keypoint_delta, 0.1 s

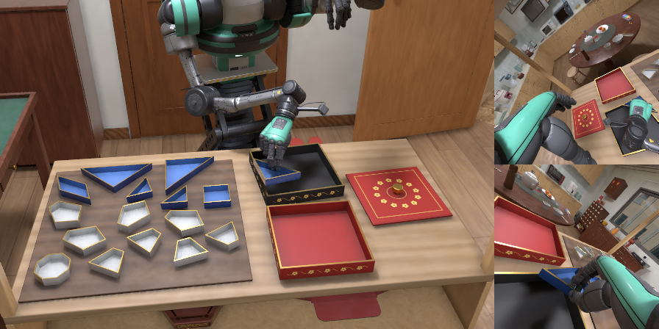R 84 875 1206, -11 96 -25, -43 -27 -86, 0, tips 15 41 124, 23 54 125, 7 54 125, -10 43 56, -22 42 51. L 203 491 1352, 0 100 0, -36 0 93, 96, tips 15 12 123, 21 -106 124, 4 -106 125, -13 -107 122, -28 -104 102. Base. Camera 965, 0 59 81, 100 0 0

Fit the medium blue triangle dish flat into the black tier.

R516506494499502505492499499t502518492i498490496m498492495r500499500l501500500 L499500500 B500500500
